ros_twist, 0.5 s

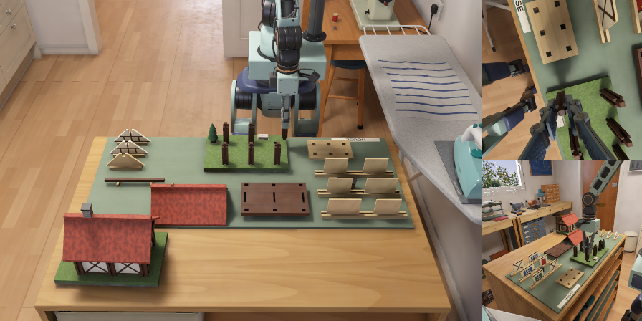R 353 15 120, 2 2 -100, 100 1 2, 17. Base. Camera 1638 -92 1069, -75 -2 -66, -2 100 0

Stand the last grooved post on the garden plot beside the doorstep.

twist: {linear: {x: 0.003, y: -0.045, z: -0.015}, angular: {x: 0.00, y: 0.00, z: 0.00}}
gripper: {position: 0.010}
cmd_vel: {linear: {x: 0.000, y: 0.000}, angular: {z: 0.000}}
